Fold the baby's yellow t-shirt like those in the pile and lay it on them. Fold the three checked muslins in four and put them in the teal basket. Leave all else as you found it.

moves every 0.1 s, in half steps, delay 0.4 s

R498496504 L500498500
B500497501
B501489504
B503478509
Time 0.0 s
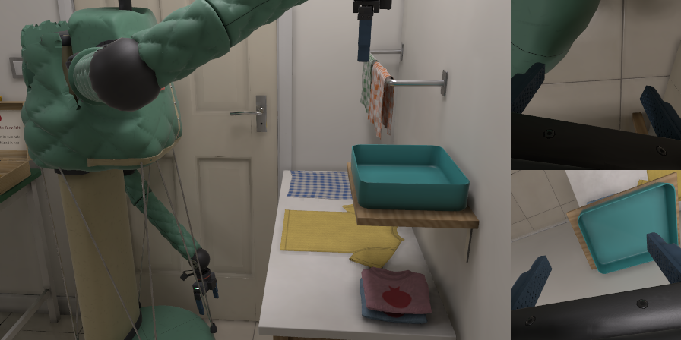C520 R555536489500600500521500598110e449535449 L447816686514599496541498591110e361670724

B504469513
B505461515
B506454517
B507450519
B507451519
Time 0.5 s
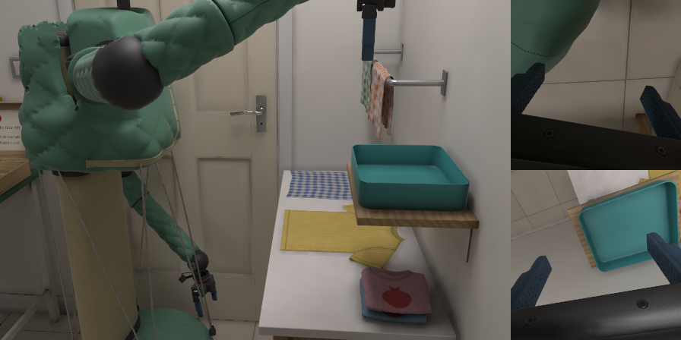C520 R557535487500600500519500598110e451535445 L446816680514599496539498592110e359670719

B506455518
B505461515
B504468512
L499500503 B503478508
B501489505
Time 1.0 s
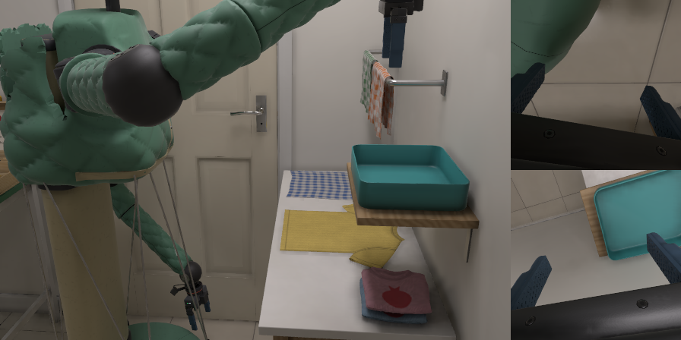C520 R565536472500600501513499599110e462535426 L441815659514599497533498594110e352670693

hold
hold
hold
L499498498
hold
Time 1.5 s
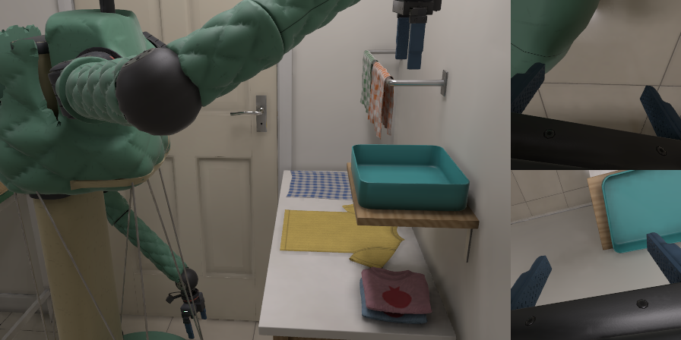C520 R569536466500600500509500600110e469534415 L440816649515599498530498595110e349670677

hold
hold
hold
hold
hold
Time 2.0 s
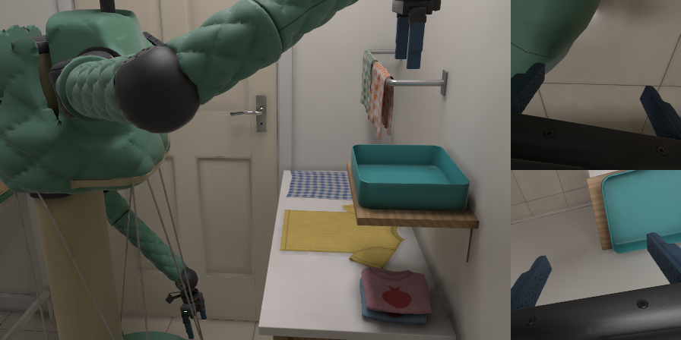C520 R569536466500600500509500600110e469535414 L440816649515599497530498595110e349670677

L500496500
R498488501e503494501 L500490500e502492499
R497476502e503482501 L498480501e502482499
R498464504e503470501 L498468501e503468498
R498456504e503460501 L500458500e502460499
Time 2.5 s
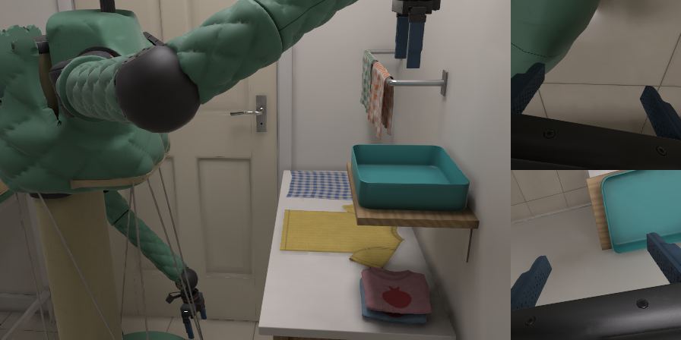C520 R569536467500600500509500600110e469535414 L440816649515599497530498595110e349670677

R498444504e505454504 L500448500e497454499
R498444504e505456504 L500446500e496456500
R498450504e505460504 L500452500e497458499
R497456502e504462502 L501456502e502460499
R497454502e504460502 L500456500e502458499
